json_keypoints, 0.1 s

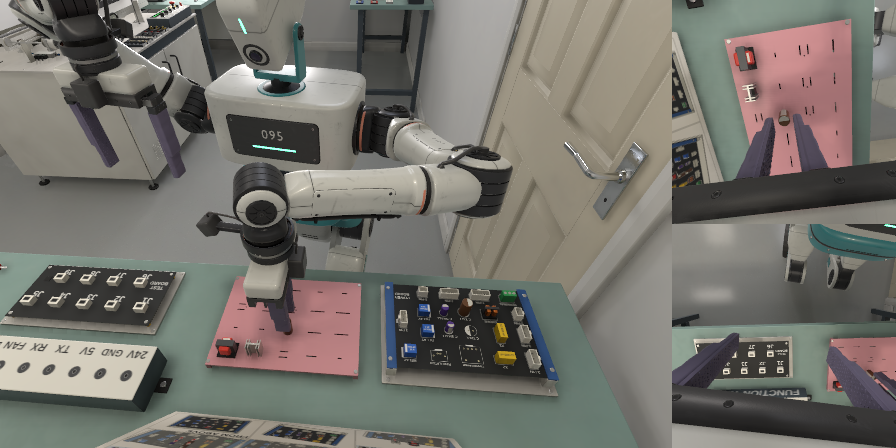R 334 -165 241, 0 0 -100, 0 100 0, 128. L 462 129 67, 0 0 -100, -98 -18 0, 27. Base. Camera 753 302 583, -70 -19 -69, -25 97 -1
{"right": {"points": [334.0, -165.0, 361.2, 334.0, -239.1, 241.2, 334.0, -91.1, 241.1]}, "left": {"points": [462.2, 129.4, 186.9, 439.0, 125.3, 66.9, 485.5, 133.7, 66.9]}, "base": [0.0, 0.0, 0.000]}

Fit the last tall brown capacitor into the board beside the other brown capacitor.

{"right": {"points": [333.9, -165.0, 361.3, 334.0, -239.0, 241.3, 333.9, -91.0, 241.3]}, "left": {"points": [461.3, 129.2, 185.3, 438.5, 124.9, 65.3, 485.0, 133.2, 65.4]}, "base": [-0.1, 0.0, 0.000]}
